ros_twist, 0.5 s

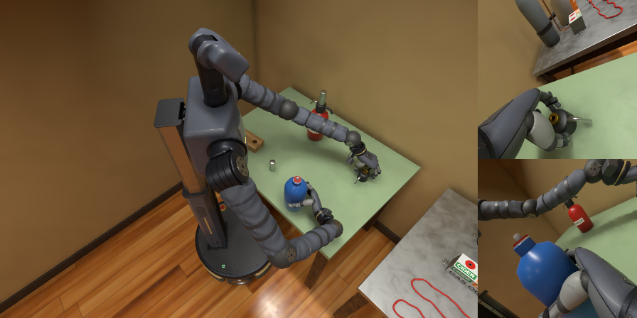R 320 -77 861, -87 47 -18, 46 88 9, 96, tips 15 -16 121, 21 107 123, 4 108 124, -13 109 120, -28 107 100. L 679 28 800, 0 0 -100, -88 48 0, 53, tips 16 -15 125, 24 -84 126, 6 -82 125, -10 -40 65, -21 -39 59. Base. Camera 140 -681 1933, -4 61 -79, 99 -5 -9

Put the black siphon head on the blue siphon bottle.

right_twist: {linear: {x: -0.007, y: 0.004, z: -0.001}, angular: {x: 0.00, y: 0.00, z: 0.00}}
right_gripper: {position: 0.096}
right_thumb: {thumb_x: -0.001, thumb_y: 0.007, thumb_z: 0.001}
right_index: {index_x: -0.002, index_y: 0.015, index_z: -0.006}
right_middle: {middle_x: 0.000, middle_y: -0.008, middle_z: 0.000}
right_ring: {ring_x: 0.000, ring_y: -0.005, ring_z: -0.001}
right_little: {little_x: 0.000, little_y: -0.003, little_z: 0.001}
left_twist: {linear: {x: 0.000, y: 0.001, z: -0.006}, angular: {x: 0.00, y: 0.00, z: 0.00}}
left_gripper: {position: 0.045}
left_thumb: {thumb_x: 0.000, thumb_y: -0.004, thumb_z: 0.000}
left_index: {index_x: 0.000, index_y: 0.016, index_z: 0.000}
left_middle: {middle_x: 0.000, middle_y: 0.019, middle_z: -0.001}
left_ring: {ring_x: 0.000, ring_y: 0.000, ring_z: 0.000}
left_little: {little_x: 0.000, little_y: 0.000, little_z: 0.000}
cmd_vel: {linear: {x: 0.000, y: 0.000}, angular: {z: 0.000}}
